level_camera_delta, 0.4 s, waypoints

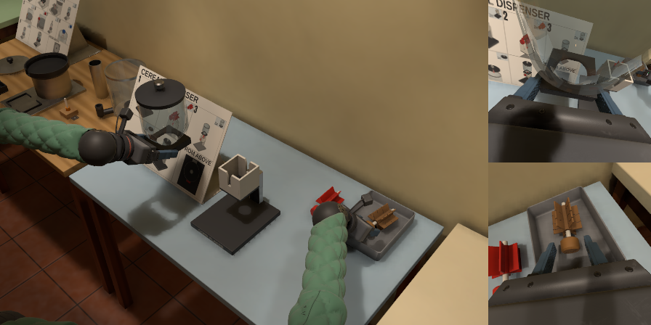R 319 1070 968, 61 64 47, 61 0 -79, 54. L -243 862 1078, 58 50 64, 74 0 -67, 90. Base. Camera 1117, -1 65 76, 100 2 0

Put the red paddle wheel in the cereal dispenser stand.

R461453489501498498500 L500499499500500500484 B500500500
